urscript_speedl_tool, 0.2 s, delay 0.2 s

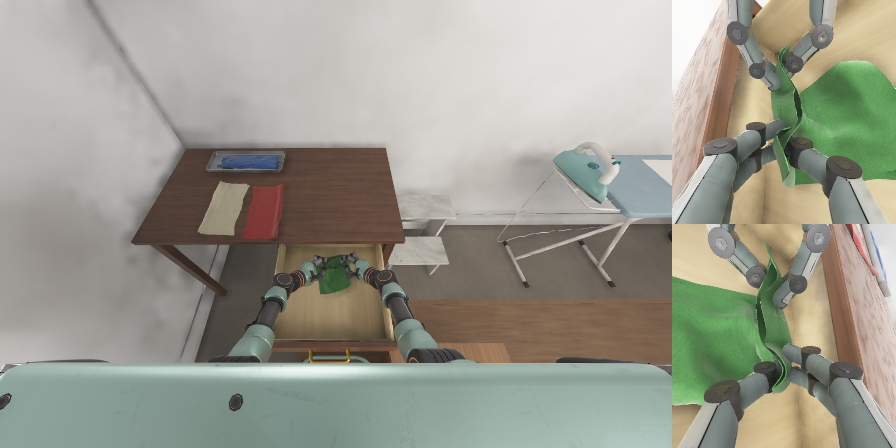R 37 843 396, -55 58 60, 0 -72 70, 0, tips 0 -4 146, 12 7 148, -12 11 145. L -44 842 385, 56 58 60, 0 72 -70, 0, tips 0 3 146, 12 -7 148, -12 -9 145. Base. Head 0 55. Camera 1601, 0 82 57, 100 0 0

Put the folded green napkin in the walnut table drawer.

speedl(in_tool([0.000, -0.050, 0.004, 0.04, -0.03, 0.06]), a=5) # right
rq_move(255) # right
set_thumb([0.000, 0.000, 0.000]) # right
set_index([0.000, 0.000, 0.000]) # right
set_middle([0.000, 0.000, 0.000]) # right
speedl(in_tool([0.001, 0.053, 0.000, -0.04, 0.00, -0.04]), a=5) # left
rq_move(255) # left
set_thumb([0.000, 0.000, 0.000]) # left
set_index([0.000, 0.000, 0.000]) # left
set_middle([0.000, 0.000, 0.000]) # left
set_base([0.000, 0.000, 0.00])
set_head([0.00, 0.00])
